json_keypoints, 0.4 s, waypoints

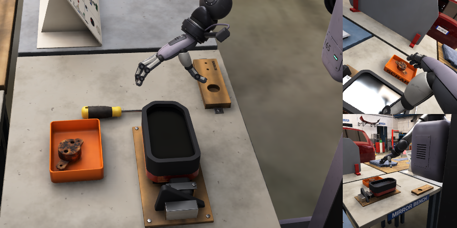R 455 -43 212, 2 40 -91, 100 -4 0, 81, tips 13 -31 89, 18 110 89, 3 111 91, -11 111 88. Base. Camera 665 871 969, -17 -73 -67, -98 18 6
{"arm": {"points": [453.1, -91.3, 321.4, 405.1, -40.5, 211.7, 505.6, -45.0, 211.7], "thumb": [12.8, -31.0, 89.1], "index": [17.5, 110.4, 89.5], "middle": [3.5, 110.7, 91.0], "ring": [-10.5, 110.8, 87.6]}, "base": [0.0, 0.0, 0.000]}

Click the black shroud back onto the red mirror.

{"arm": {"points": [454.4, -94.0, 326.3, 405.9, -41.1, 217.7, 506.4, -45.6, 217.3], "thumb": [12.9, -30.7, 89.5], "index": [17.5, 110.4, 89.4], "middle": [3.5, 111.1, 91.0], "ring": [-10.4, 110.2, 88.3]}}
